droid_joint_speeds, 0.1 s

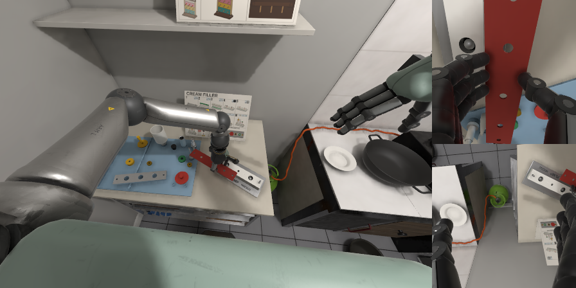R joints 170 47 -146 117 -83 46 47, 409 -344 1360, 0 0 -100, 0 100 0, 126, tips 0 -75 145, 23 74 147, 0 74 147, -23 74 147. L joints 83 12 -110 89 -68 -7 139, 491 28 936, 1 0 -100, -89 46 -1, 34, tips 0 26 144, 23 -26 146, 0 -26 146, -23 -26 146. Torso joints 891. Base. Camera 129 6 1609, 60 6 -80, 10 -99 0

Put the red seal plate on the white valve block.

[0.01, 0.03, -0.04, -0.01, -0.01, -0.02, -0.05, 0.00, 0.000, 0.000, 0.000, 0.000, 0.000, 0.000, 0.000, 0.000, 0.000, 0.000, 0.000, 0.000, 0.00, -0.04, 0.00, -0.03, -0.01, 0.01, 0.01, 0.85, 0.000, 0.000, 0.000, 0.000, 0.000, 0.000, 0.000, 0.000, 0.000, 0.000, 0.000, 0.000, 0.000, 0.000, -0.038, 0.00]
